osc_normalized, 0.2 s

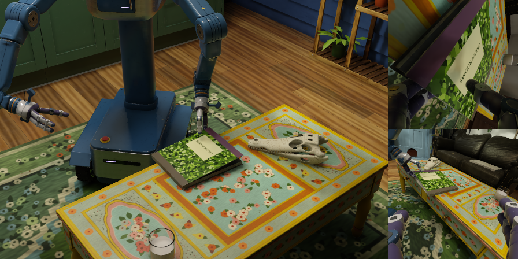R 621 -112 216, 2 96 -28, 96 5 26, 126, tips 0 -75 146, 12 74 147, -12 74 147. L 383 382 54, 76 9 -65, 66 -7 75, 36, tips 0 27 145, 12 -26 147, -12 -26 147. Camera 1998 588 1181, -82 -12 -56, -15 99 1

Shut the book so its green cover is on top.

[0.000, 0.000, 0.000, 0.000, 0.000, 0.000, -1.00, 0.000, 0.000, 0.000, 0.000, 0.000, 0.000, 0.000, 0.000, 0.000, -0.087, -0.078, -0.038, -0.003, 0.015, -0.012, 0.44, 0.000, 0.000, 0.000, 0.000, 0.000, 0.000, 0.000, 0.000, 0.000]
